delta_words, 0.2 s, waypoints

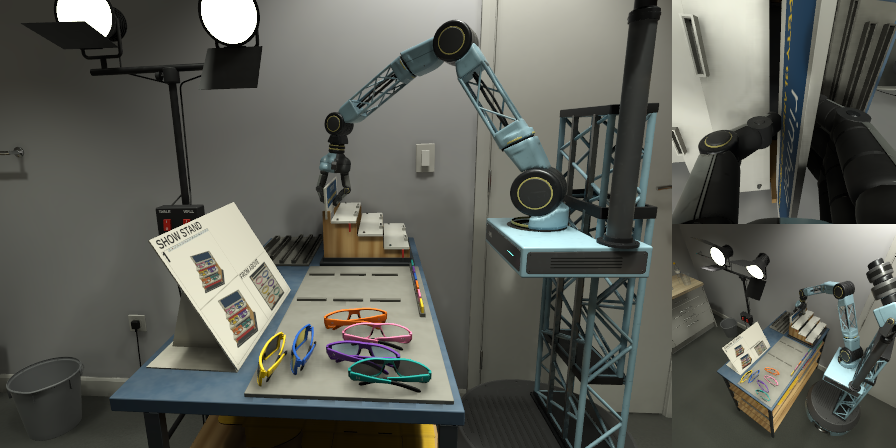R -24 254 1549, -13 99 1, -99 -13 11, 0, tips 0 -13 175, 30 10 177, 0 10 178, -30 10 178. Base. Camera 452, -1 22 98, 100 3 0

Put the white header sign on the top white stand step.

R down 3 tipaway 0t500521489i500489496m500489495r500489495 B500500500
